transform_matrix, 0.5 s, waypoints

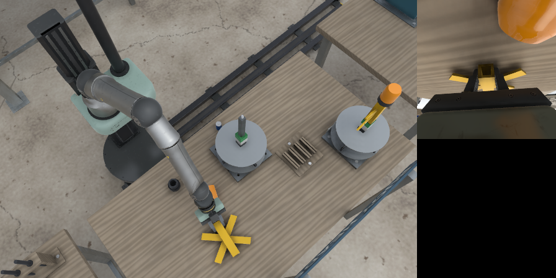R 744 38 718, 53 -8 -85, 14 99 -1, 32. Base. Camera 958 -67 2178, -34 21 -92, 64 76 -7
matrix: -0.838 0.139 0.528 0.744 0.115 0.990 -0.079 0.038 -0.534 -0.006 -0.846 0.718; gripper: 0.032
base: 0.000 0.000 0.000

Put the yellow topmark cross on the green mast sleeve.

matrix: -0.890 -0.042 0.455 0.729 -0.038 0.999 0.020 0.055 -0.455 0.000 -0.890 0.783; gripper: 0.022
